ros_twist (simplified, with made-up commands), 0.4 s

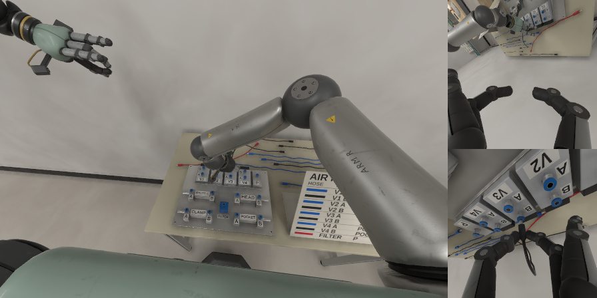R 541 17 957, 48 -25 -84, 50 87 3, 6, tips 0 -12 144, 23 84 143, 0 12 147, -23 84 143. L 562 391 1371, 21 -76 -61, 50 62 -61, 30, tips 0 25 129, 23 -102 130, 0 -23 130, -23 -101 131. Base. Head 6 49. Camera 133 12 1554, 65 6 -76, 10 -99 0

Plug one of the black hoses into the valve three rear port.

right_twist: {linear: {x: 0.000, y: 0.000, z: -0.013}, angular: {x: 0.00, y: 0.00, z: 0.00}}
right_gripper: {position: 0.000}
right_thumb: {thumb_x: 0.000, thumb_y: 0.000, thumb_z: 0.000}
right_index: {index_x: 0.000, index_y: 0.000, index_z: 0.000}
right_middle: {middle_x: 0.000, middle_y: 0.000, middle_z: 0.000}
right_ring: {ring_x: 0.000, ring_y: 0.000, ring_z: 0.000}
left_twist: {linear: {x: 0.000, y: 0.000, z: 0.000}, angular: {x: 0.00, y: 0.00, z: 0.00}}
left_gripper: {position: 0.030}
left_thumb: {thumb_x: 0.000, thumb_y: 0.000, thumb_z: 0.000}
left_index: {index_x: 0.000, index_y: 0.000, index_z: 0.000}
left_middle: {middle_x: 0.000, middle_y: 0.000, middle_z: 0.000}
left_ring: {ring_x: 0.000, ring_y: 0.000, ring_z: 0.000}
cmd_vel: {linear: {x: 0.000, y: 0.000}, angular: {z: 0.000}}
head: {pan: 0.00, tilt: 0.00}
